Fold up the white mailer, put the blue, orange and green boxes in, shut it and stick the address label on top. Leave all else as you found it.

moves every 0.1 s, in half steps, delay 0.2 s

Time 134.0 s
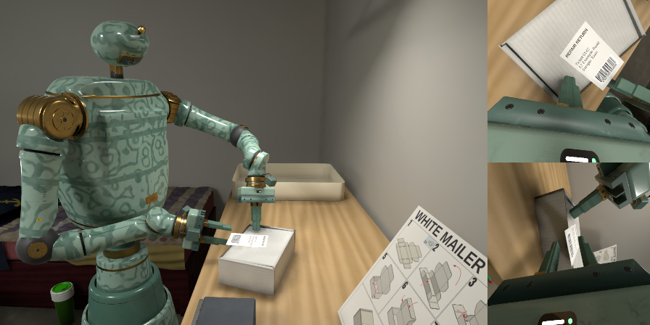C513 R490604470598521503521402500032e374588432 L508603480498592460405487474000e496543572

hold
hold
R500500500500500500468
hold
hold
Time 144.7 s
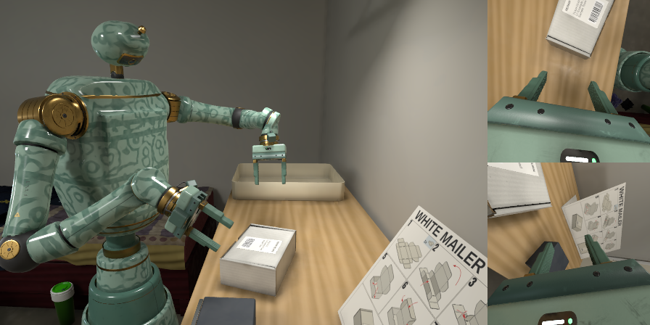C513 R488579417583550476548413485060e379580409 L521574508500594466402508521080e495527593

hold
hold
R499500504
hold
hold
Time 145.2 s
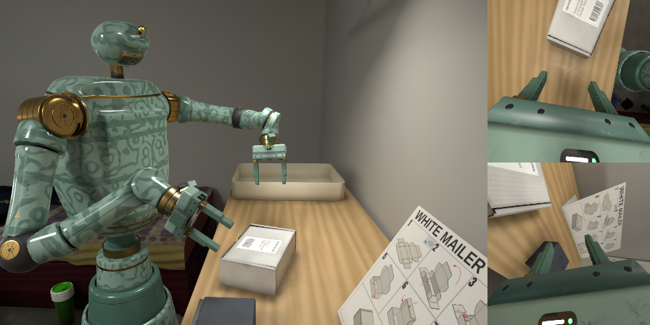C513 R488579417583550476548413485060e379580410 L521575508500594466402508520080e495527593

hold
hold
hold
hold
hold
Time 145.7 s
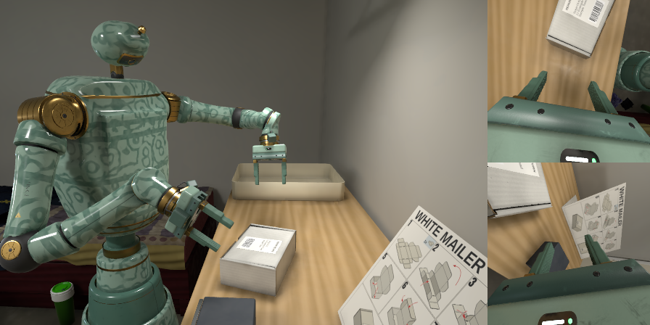C513 R488579418583550476548413485060e379580410 L521575508500594466402508520080e495527593

hold
hold
hold
hold
hold
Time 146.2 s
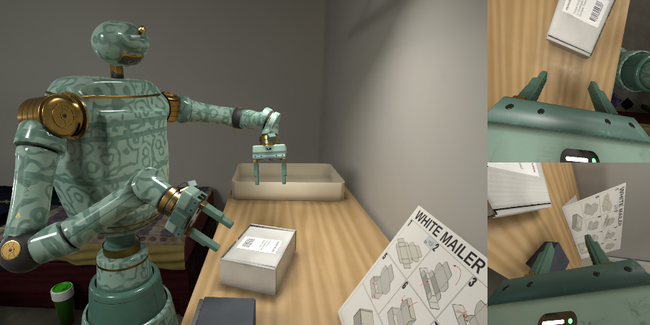C513 R488579418583550476548413485060e379580410 L521575508500594466402508520080e495527593

done
